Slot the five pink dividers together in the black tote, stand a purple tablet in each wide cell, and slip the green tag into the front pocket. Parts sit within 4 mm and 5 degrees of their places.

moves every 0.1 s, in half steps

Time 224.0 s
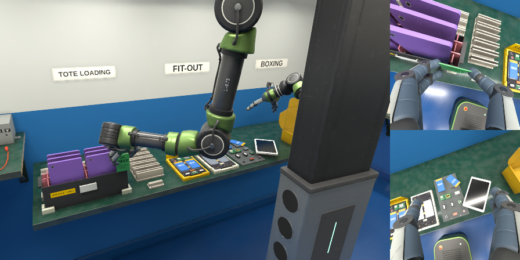C522 R592607598480576562597505525126t500425646i512574647m488574647e631587485 L429635501471579553580490559049t500533645i512465647m488469646e518587447

L380494430
L384496434
L398496445
L412498456
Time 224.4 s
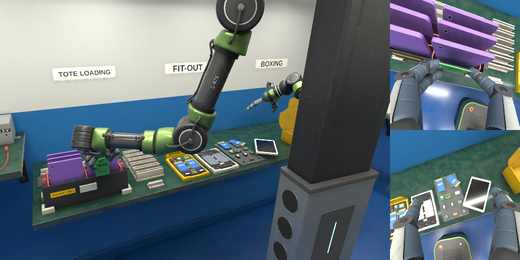C522 R592607598480576562597505525126t500425646i512574647m488574647e631587485 L413635493471580553580490559049t500533645i512465647m488469646e500583447

L424500467
L433502475
L448502482
L464500487
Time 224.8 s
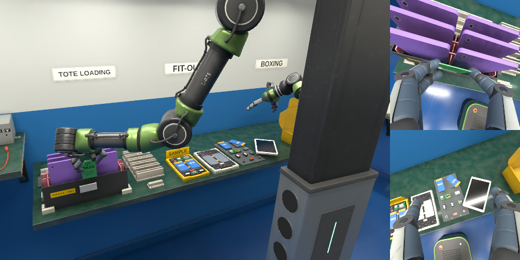C522 R592607598480576562597505525126t500425646i512574647m488574647e631587485 L400635488471580553580490559049t500533645i512465647m488469646e488579446

hold
hold
hold
hold
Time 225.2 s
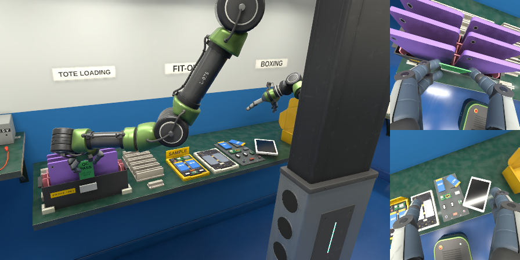C522 R592607598480576562597505525126t500425646i512574647m488574647e631587485 L398635488471580553580490559049t500533645i512465647m488469646e486577446

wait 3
L503498500
hold
hold
L503506502502500501500
L503516502502500504500
L502522507
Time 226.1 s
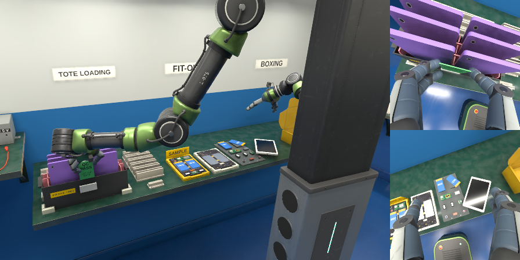C522 R592607598480576562597505525126t500425646i512574647m488574647e631587485 L398636488470579553580490559049t500533645i512465647m488469646e486577446

L501526506502498504500
L499524507
L499524507
L499524504
